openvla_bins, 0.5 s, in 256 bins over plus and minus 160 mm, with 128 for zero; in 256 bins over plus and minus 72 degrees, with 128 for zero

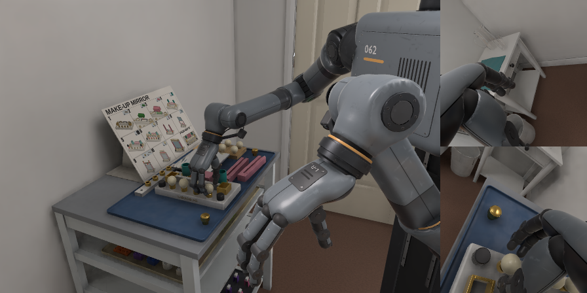R -34 121 1005, 13 86 49, -65 45 -62, 39, tips 17 20 123, 26 75 125, 6 74 124, -13 41 61. L 91 141 443, 4 92 38, 96 -14 24, 96, tips 17 13 122, 29 -106 123, 6 -107 125, -18 -107 121. Camera 1346, -4 -92 -38

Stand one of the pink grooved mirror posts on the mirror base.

128 125 127 128 128 128 105 128 126 129 128 131 129 128 124 126 128 127 131 128 128 128 128 128 128 255 128 128 128 128 128 128 128 128 128 128 128 128
